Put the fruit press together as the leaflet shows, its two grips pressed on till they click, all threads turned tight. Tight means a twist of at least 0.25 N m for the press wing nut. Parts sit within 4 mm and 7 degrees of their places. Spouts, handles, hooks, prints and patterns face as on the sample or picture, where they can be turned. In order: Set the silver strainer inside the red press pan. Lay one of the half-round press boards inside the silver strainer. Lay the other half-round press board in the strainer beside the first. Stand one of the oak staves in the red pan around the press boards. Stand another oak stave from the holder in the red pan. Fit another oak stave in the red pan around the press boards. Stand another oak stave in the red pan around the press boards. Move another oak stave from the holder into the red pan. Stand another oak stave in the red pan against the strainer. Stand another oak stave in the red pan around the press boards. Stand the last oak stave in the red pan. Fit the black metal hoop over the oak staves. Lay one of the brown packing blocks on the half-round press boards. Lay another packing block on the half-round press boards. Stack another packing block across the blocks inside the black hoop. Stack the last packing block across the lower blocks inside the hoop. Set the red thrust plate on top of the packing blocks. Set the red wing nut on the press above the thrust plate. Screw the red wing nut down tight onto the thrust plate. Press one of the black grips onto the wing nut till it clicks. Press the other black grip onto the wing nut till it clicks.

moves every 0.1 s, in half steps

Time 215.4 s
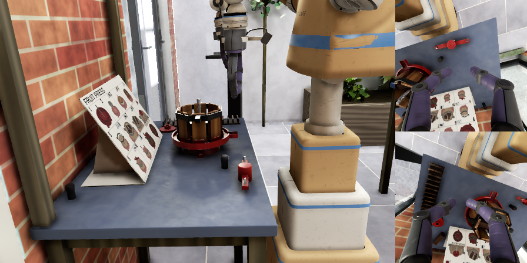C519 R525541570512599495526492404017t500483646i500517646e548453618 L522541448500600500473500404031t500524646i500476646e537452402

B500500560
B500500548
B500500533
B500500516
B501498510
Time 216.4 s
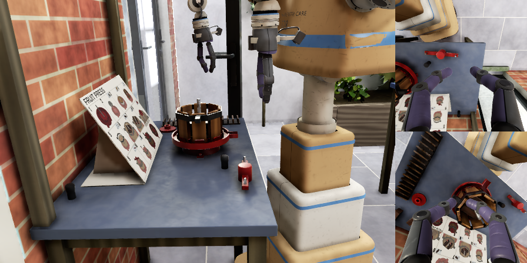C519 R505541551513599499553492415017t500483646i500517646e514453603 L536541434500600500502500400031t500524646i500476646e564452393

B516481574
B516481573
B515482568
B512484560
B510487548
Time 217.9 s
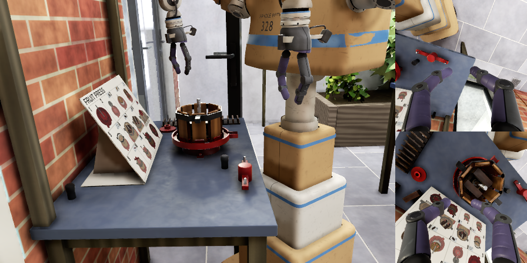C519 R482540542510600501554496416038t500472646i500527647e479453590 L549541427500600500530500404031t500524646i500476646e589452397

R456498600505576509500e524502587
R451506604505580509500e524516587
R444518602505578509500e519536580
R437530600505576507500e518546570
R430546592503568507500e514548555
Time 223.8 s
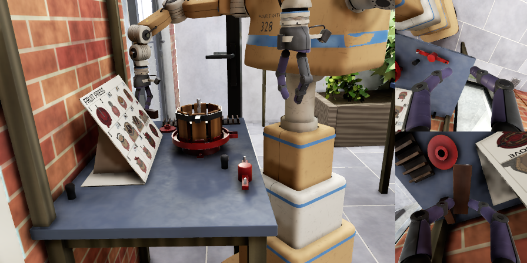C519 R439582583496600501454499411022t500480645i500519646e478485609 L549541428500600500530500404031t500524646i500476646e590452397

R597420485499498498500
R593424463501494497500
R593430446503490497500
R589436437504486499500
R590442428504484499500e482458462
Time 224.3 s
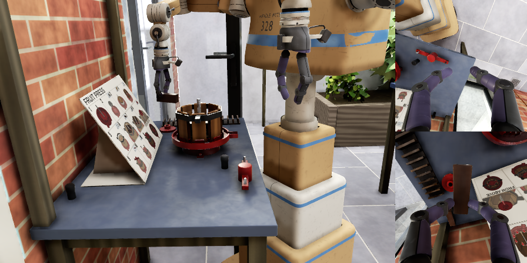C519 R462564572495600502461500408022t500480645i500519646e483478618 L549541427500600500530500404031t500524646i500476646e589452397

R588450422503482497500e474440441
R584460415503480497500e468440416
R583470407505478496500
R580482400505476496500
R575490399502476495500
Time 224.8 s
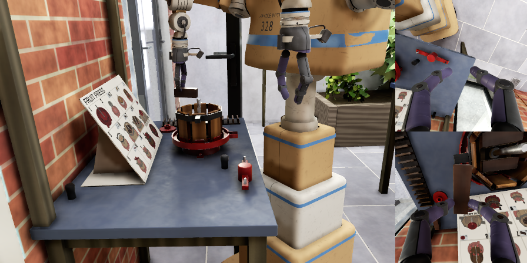C519 R482557549496600505478504402022t500480645i500519646e475465596 L549541427500600500530500404031t500524646i500476646e589452397

R567498406502478495500
R557504419503480497500
R543510439501484497500e499498413
R530512461499490498500
R515508482
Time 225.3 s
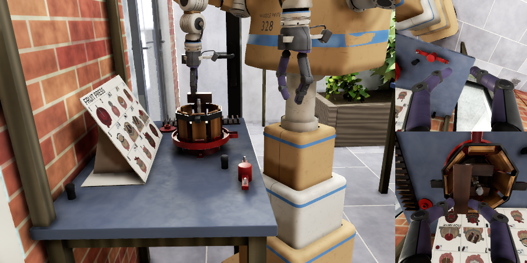C519 R493559533497600506492506401022t500480645i500519646e474464571 L549541427500600500529500404031t500524646i500476646e589452397

hold
hold
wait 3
R501498502
hold
hold
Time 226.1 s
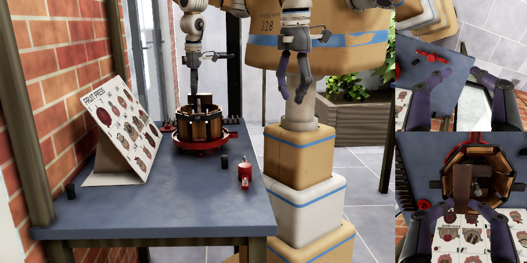C519 R493560533497600506492506400022t500480645i500519646e474464570 L549541427500600500530500404031t500524646i500476646e589452397

hold
R500510504499500496500
R500524504498500494500
R500536504
R501540502
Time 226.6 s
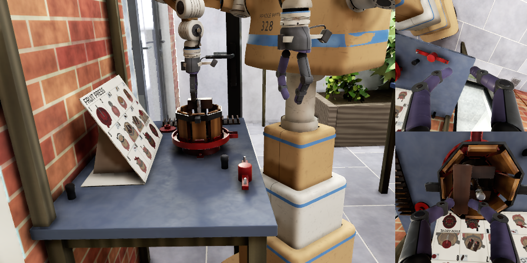C519 R493565533500600505492505400022t500480645i500519646e472468571 L549541427500600500530500404031t500524646i500476646e589452397

R503538501
R503534501
R503528503
R501518502
hold
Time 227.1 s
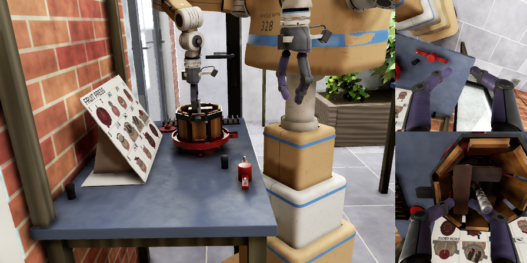C519 R493573533500600505492505400022t500480645i500519646e472475569 L549541427500600500530500404031t500524646i500476646e589452397

R503500501
R503498501
hold
Rt500513495i500482494
Rt500504498i500494498
R503496501t500499500i500501500
Rt500497500i500503500
R503494501
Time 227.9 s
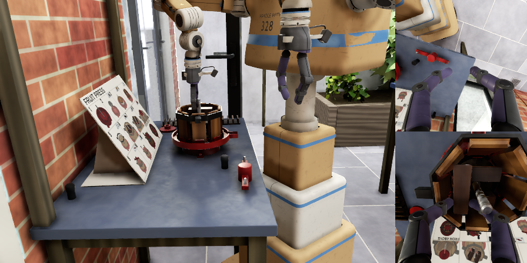C519 R493573533500600505492505400027t500478646i500522646e471475570 L549541427500600500530500404031t500524646i500476646e589452397

Rt500498500
R503492501i500501500
R501490502t500499500i500501500
R501486502t500499500i500501500
R500470504i500501500
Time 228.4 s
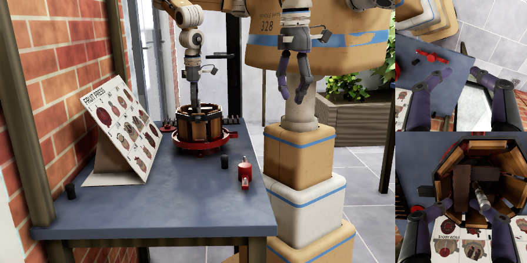C519 R493571533500600505492505400030t500476646i500523646e472474570 L549541427500600500530500404031t500524646i500476646e589452397

R493456511t500495500i500506500
R467458538500502500500
R442472567t500496500e505480592
R426488588500504500500e510492612
R422498593499504503500e517508607
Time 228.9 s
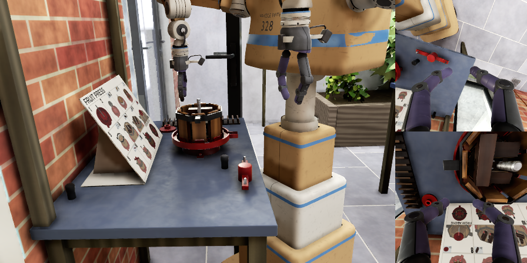C519 R480564547500600504490504401041t500471646i500529646e473469588 L549541427500600500530500404031t500524646i500476646e589452397

R421506591499504503500e521516601
R421512591499504503500e525518589
R420516590499504503500
R421518591501504502500
R420520590501506504500
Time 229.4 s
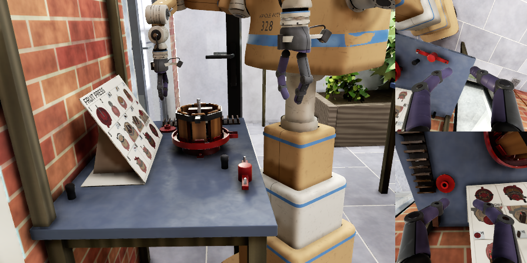C519 R459568570499600502486502401041t500471646i500529646e479474611 L549541428500600500530500404031t500524646i500476646e589452397

R422524589500506504500
R423528586500504504500
R422532587500504504500e504530509
R425538584e494534496
R428546580499504503500
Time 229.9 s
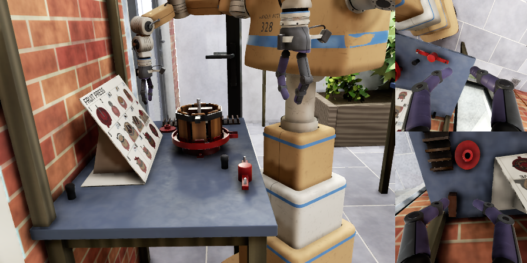C519 R439577593498600501482501402041t500471646i500529646e482481616 L549541428500600500530500404031t500524646i500476646e590452397

R439548566
R451552552501502504500
R471546530
R486538514
R496520501499500503500
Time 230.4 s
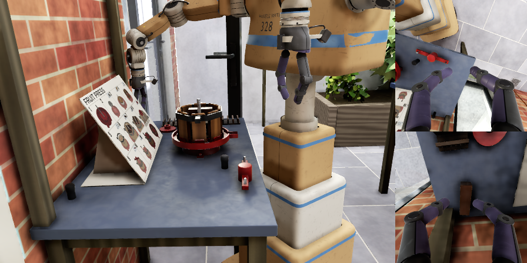C519 R430589603497600501481501402041t500471646i500529646e478488610 L549541428500600500529500404031t500524646i500476646e590452397

hold
hold
hold
hold
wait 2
R505496496
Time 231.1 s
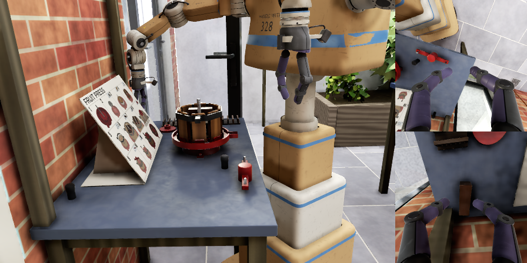C519 R429589603497600501481500402041t500471646i500529646e478489610 L549541428500600500530500404031t500524646i500476646e590452397

hold
hold
hold
R495496493
R491496486500498500500
R493496488
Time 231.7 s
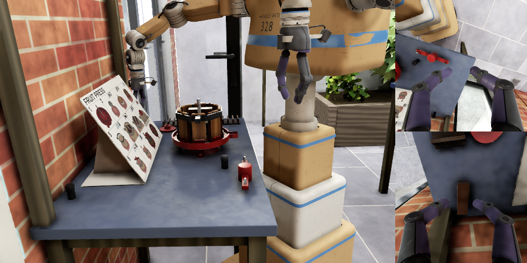C519 R428589601497600500481500402041t500471646i500529646e477489608 L549541428500600500530500404031t500524646i500476646e590452397

R500496496
hold
hold
hold
hold
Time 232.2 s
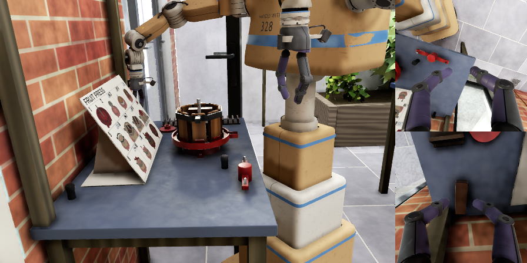C519 R428589600497600501481500402041t500471646i500529646e477490607 L549541428500600500529500404031t500524646i500476646e590452397

R502512499
R502528499
R504538499
R504538499
R502532499
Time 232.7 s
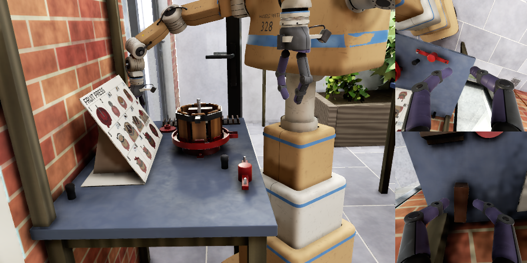C519 R428598600497600501481500402041t500471646i500529646e476495604 L549541428500600500530500404031t500524646i500476646e590452397

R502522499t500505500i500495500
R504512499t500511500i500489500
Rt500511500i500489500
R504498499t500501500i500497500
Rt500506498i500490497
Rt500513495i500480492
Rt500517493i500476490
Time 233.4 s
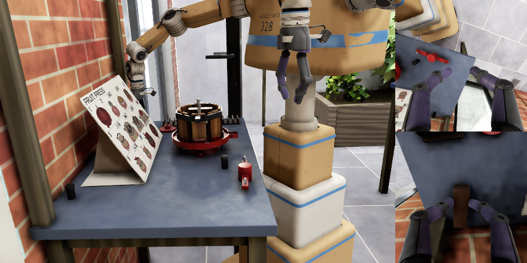C519 R428601600497600501481500402023t500480646i500520646e476498602 L549541428500600500530500404031t500524646i500476646e590452397

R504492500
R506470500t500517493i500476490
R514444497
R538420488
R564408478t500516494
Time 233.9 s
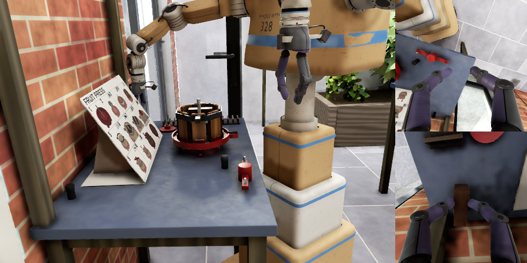C519 R430592599496600501481500402022t500481645i500519646e478490609 L549541428500600500529500404031t500524646i500476646e590452397

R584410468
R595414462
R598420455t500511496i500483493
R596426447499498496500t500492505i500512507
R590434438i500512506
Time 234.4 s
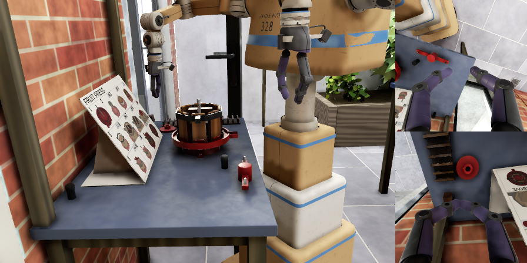C519 R453571589495600500482499402000t500490643i500505642e489482626 L549541428500600500530500404031t500524646i500476646e590452397

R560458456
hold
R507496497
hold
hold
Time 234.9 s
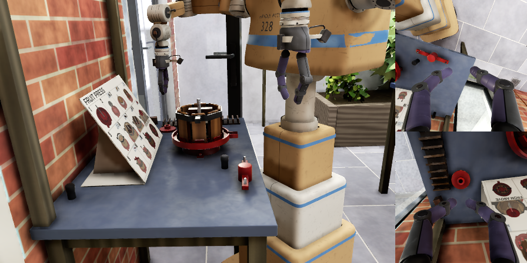C519 R460566584497600500482500402015t500484646i500515646e489481626 L549541428500600500529500404031t500524646i500476646e589452397

R492484514500496500500t500492500i500509501
R478476534500492500500t500486500i500514501
R456494559501484497500i500512500
R440526580502478495500t500494500
R435558588502470493500
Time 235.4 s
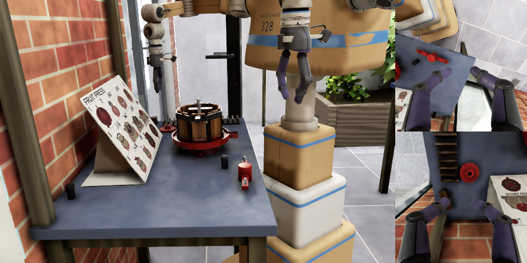C519 R452566595499600500492500400041t500471646i500528647e490482627 L549541428500600500530500404031t500524646i500476646e590452397

R440574580500468496500
R452586565501470497500
R464584547502478499500
R483570528502484499500
R494550513
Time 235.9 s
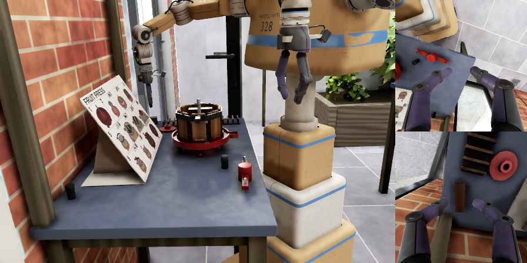C519 R440586609504600500514500401042t500470646i500529646e484488619 L549541428500600500529500404031t500524646i500476646e590452397

R499526503501496502500
R502508499
hold
hold
R502512499
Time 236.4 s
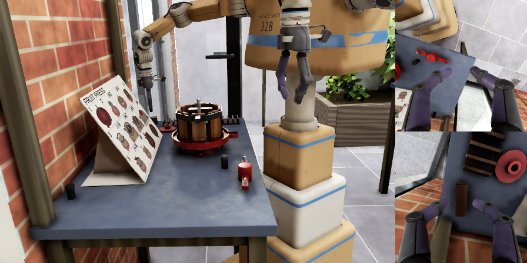C519 R440590610504600500516500401042t500470646i500529646e483490618 L549541428500600500530500404031t500524646i500476646e590452397

R502528499
R504536499
R504536499501498502500
R502530499
R502522499t500507500i500494500
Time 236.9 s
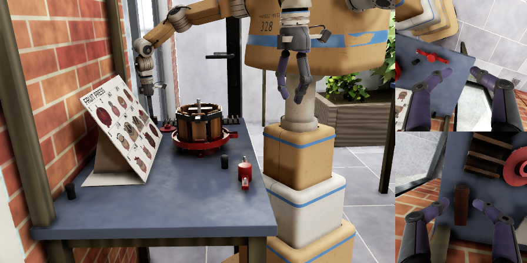C519 R440599610503600501517500401042t500470646i500529646e482495614 L549541428500600500530500404031t500524646i500476646e590452397

R504512499t500513500i500488500e491506486
R504504499i500488500
Rt500505498i500493498
Rt500509496i500486495
Rt500516493i500477490
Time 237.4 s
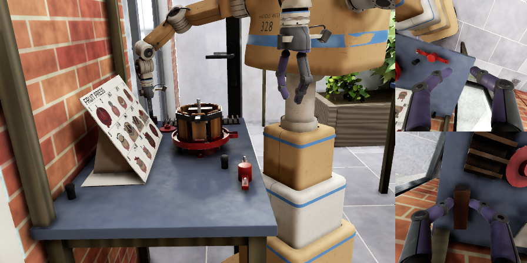C519 R440601610503600501517500401024t500480646i500520646e481495613 L549541428500600500530500404031t500524646i500476646e590452397

Rt500517493i500476490
Rt500518493i500475490
Rt500517493
hold
R504496500
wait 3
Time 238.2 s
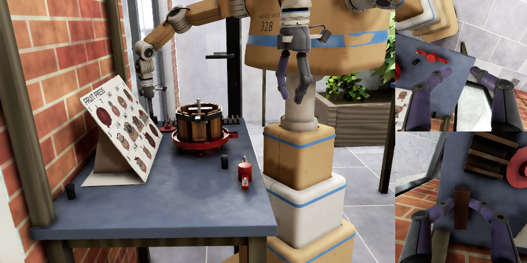C519 R440601610503600501517500401022t500481645i500520646e481495614 L549541428500600500530500404031t500524646i500476646e590452397

R503470497
R507444491
R519422470498504501500
R530414444497506499500
R540410423497506499500
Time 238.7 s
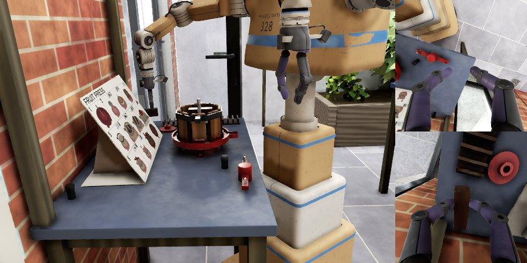C519 R443588604503600500514499401022t500481645i500520646e484488620 L549541428500600500530500404031t500524646i500476646e590452397

R545416410496506500500
R550422406496508500500
R552426406496508500500
R555430402495508498500e489470483
R558436399495508498500e481464471
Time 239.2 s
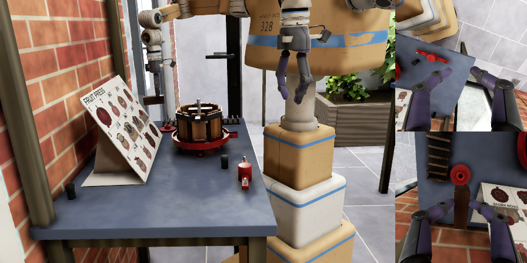C519 R455569581502600496509496400022t500481645i500520646e486482622 L549541428500600500530500404031t500524646i500476646e589452397

R561440400495508498500e478458463
R567442398495508498500e476458458
R567450400495508498500e474452448
R571452399495508498500e473452440
R574458400495508498500e473458429
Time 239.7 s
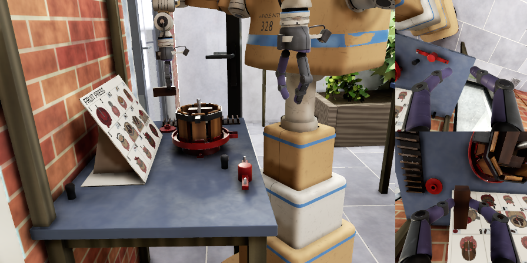C519 R470555556501600493502493400022t500481645i500520646e480470611 L549541428500600500530500404031t500524646i500476646e589452397

R575462399495508498500e474464418
R577468398495508498500e475466411
R581472397495508498500e478468401
R582484401495508498500e483478393
R583496403495508498500e488484387
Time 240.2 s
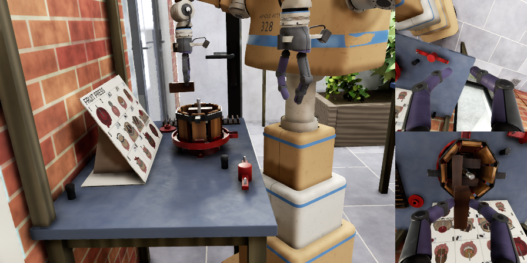C519 R489548531501599489495489401022t500481645i500520646e475462587 L549541427500600500530500404031t500524646i500476646e589452397

R573524421495506498500e490508399
R556544445495504498500e494526417
R534552470
R514542491497502499500
R505524502
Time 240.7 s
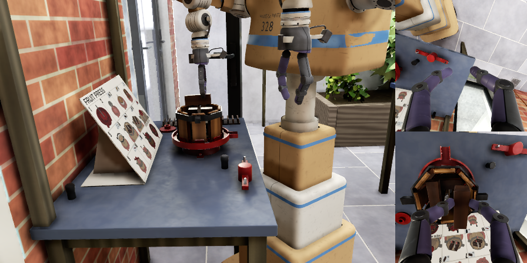C519 R501558518502599487491487401022t500481645i500520646e473467568 L549541427500600500529500404031t500524646i500476646e590452397

hold
hold
hold
hold
hold
R499498503
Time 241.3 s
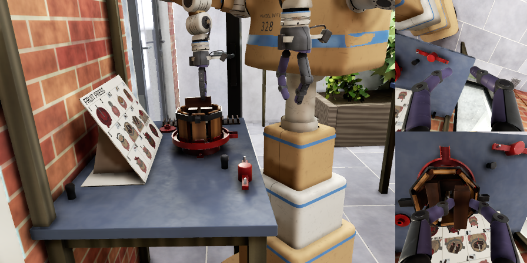C519 R501559518502599486491486401022t500481645i500520646e473468568 L549541427500600500530500404031t500524646i500476646e590452397

hold
hold
Rt500516494i500475489
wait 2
R503508503500500504500
R504518505499502509500
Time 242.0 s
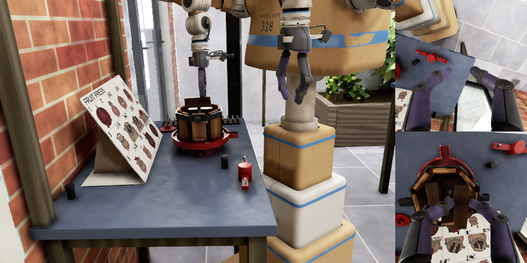C519 R501560518501599486491486401022t500481646i500520646e473468568 L549541427500600500530500404031t500524646i500476646e590452397

R506532504499502509500
R503540503
R501544502
R501540502
R503530501
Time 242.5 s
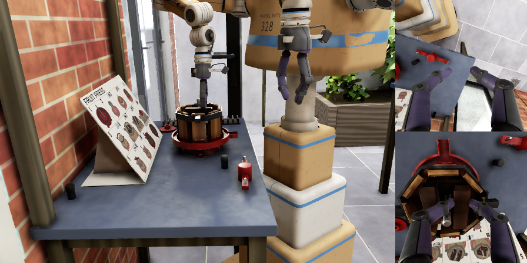C519 R501570519497599486490486402022t500481646i500520646e472476564 L549541427500600500530500404031t500524646i500476646e590452397

R503518503
R503508501
hold
hold
hold
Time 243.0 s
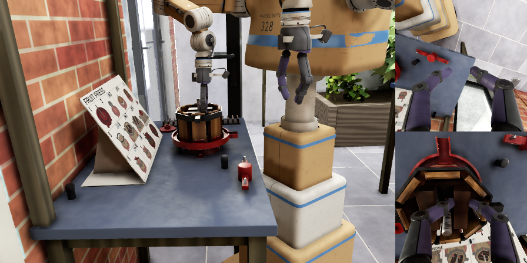C519 R501573519497599486490486402022t500481646i500520646e472479564 L549541427500600500530500404031t500524646i500476646e590452397

Rt500508497i500487495
R501496502t500500499i500499500
R501494502t500498500i500502500
Rt500497500i500504500
R503494501
R503492501t500498500
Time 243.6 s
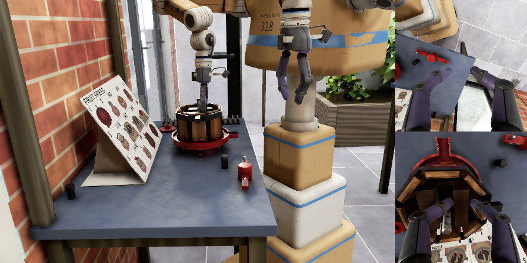C519 R501572518497599486490485402030t500477646i500524646e472478564 L549541427500600500530500404031t500524646i500476646e590452397

R503490501t500498500
R501488502
R501476502
R501466502t500499500
R503474503
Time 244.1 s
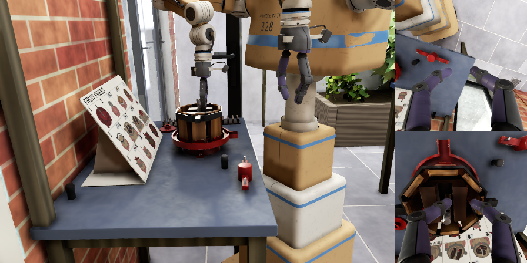C519 R501567518497599486490485402032t500475646i500524646e472475565 L549541427500600500530500404031t500524646i500476646e590452397

hold
hold
hold
R501470502503484501500t500504500i500496500e506472500
R501442502508466504500e509448501
R501416504512446504500t500504500i500496500e516428503
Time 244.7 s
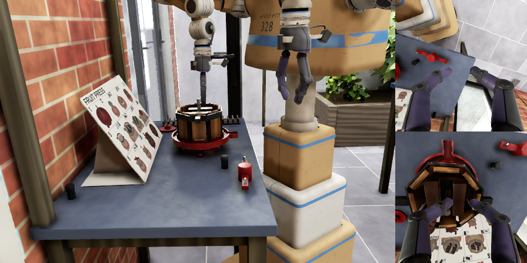C519 R501561519498599488502488401027t500478646i500522646e473468565 L549541427500600500530500404031t500524646i500476646e590452397

R502410510515432505500t500504500i500496500e522424507
R497410520517420504500t500504500i500496500
R495428532518416502500t500501500i500498500
R493466543519418499500t500506498i500490497
R491502555520416497500t500502499i500496499e508482510
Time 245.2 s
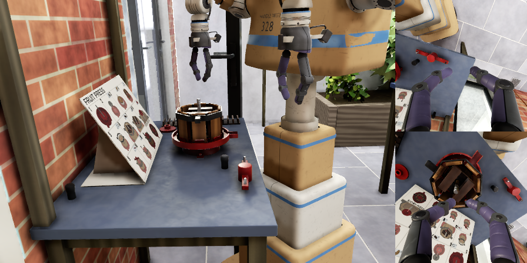C519 R500544525499600500563501422016t500483645i500516646e478454569 L549541427500600500530500404031t500524646i500476646e590452397

R489538555519418495500t500508498i500488496
R491558550516420492500t500501500i500498500e491522488
R493572543515424490500t500507498i500490496
R494574536514432491500t500495502i500507503
R497564527511450494500i500508503
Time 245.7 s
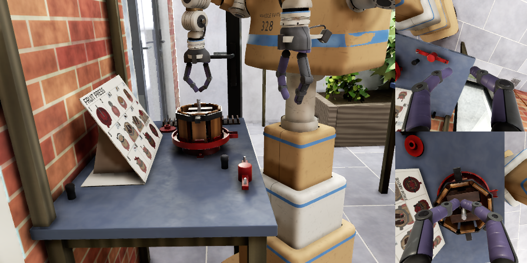C519 R497559537501599515598502479001t500489644i500507643e475460566 L549541427500600500530500404031t500524646i500476646e589452397

R499548515505468496500
R501536508502484499500
R501528504500494500500
R503524501
R503522501
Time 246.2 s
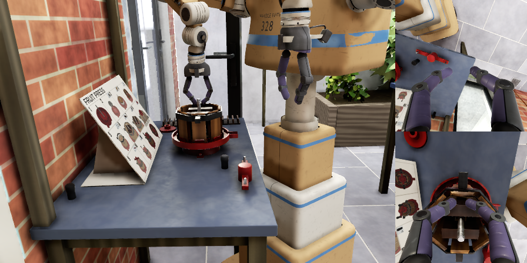C519 R497569539501598517600500495015t500483646i500515646e474468563 L549541427500600500530500404031t500524646i500476646e589452397

R501518502e496524500
R501514502
R500506500
R499500496
R498498494
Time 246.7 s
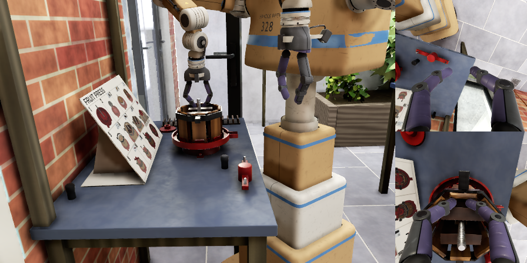C519 R496572539501598517600500495016t500483646i500515646e473472563 L549541427500600500530500404031t500524646i500476646e590452397

R499498496
hold
hold
hold
R501494502
R501488502
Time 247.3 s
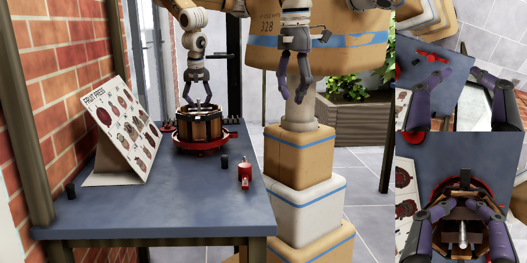C519 R496572538501598517600500494016t500483646i500515646e473472562 L549541427500600500530500404031t500524646i500476646e590452397

R501472502
R503450503
R503420501494500500500
R501398504487500500500
R501396504485500501500
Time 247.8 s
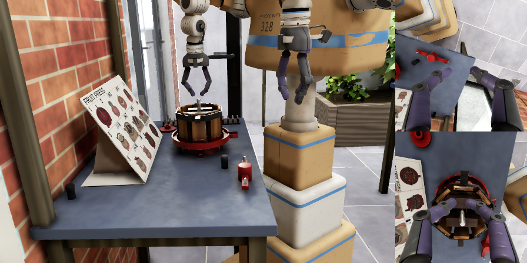C519 R496557538500599513600500495016t500483646i500515646e475461570 L549541427500600500530500404031t500524646i500476646e590452397

R502406506487500500500
R503430503491500499500e519454546
R503452501494500500500
R502476499
R502490499
